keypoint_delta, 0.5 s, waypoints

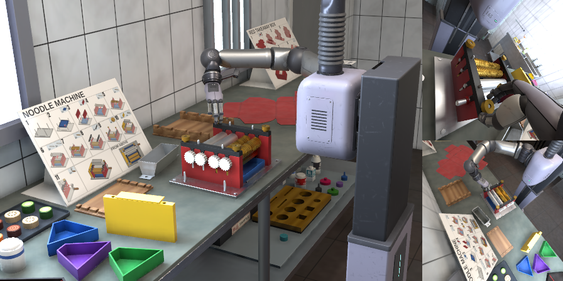R 3 578 1751, 1 100 0, 3 0 -100, 28, tips 12 19 104, 20 60 105, 5 59 105, -9 34 54. Base. Camera 714, -1 35 94, 100 3 0

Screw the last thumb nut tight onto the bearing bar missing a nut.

R500500500502500491499500510t500505500i500495500m500496501r500500501 B500500500
